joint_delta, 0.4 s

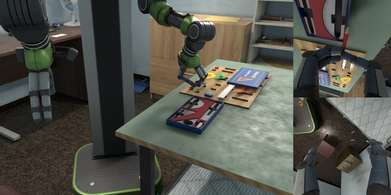R joints -4 54 21 3 -115 4, 657 -177 968, 0 0 -100, 100 0 0, 126, tips 0 -75 146, 12 74 147, -12 74 147. L joints 21 -14 97 7 -114 33, 297 326 825, -1 25 -97, -66 -73 -18, 0, tips 0 7 128, 12 -8 131, -12 -10 130. Torso joints 763. Base. Camera 1288 -44 1247, -90 16 -41, 18 98 -1

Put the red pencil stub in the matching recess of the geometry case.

L367658312611500662500t500497499i500507495m500502498 B500500500
